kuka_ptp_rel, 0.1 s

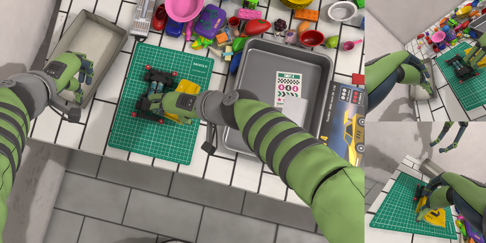R joints -19 65 3 81 42 25 -99, 646 150 615, 2 10 -99, 16 98 10, 55, tips 15 6 146, 23 75 144, 6 75 144. L joints -32 39 -60 114 -88 -23 80, 631 359 724, -1 0 -100, -100 2 1, 30, tips 15 -18 147, 23 -63 144, 6 -64 144. Torso joints 268. Camera 454 86 1480, 21 5 -98, 24 -97 0

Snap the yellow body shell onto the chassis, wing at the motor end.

R: PTP_REL {A1 -1.33, A2 1.82, A3 -0.56, A4 -3.51, A5 -1.16, A6 2.37, A7 1.31}
R: GRIP(40.0)
L: GRIP(30.1)
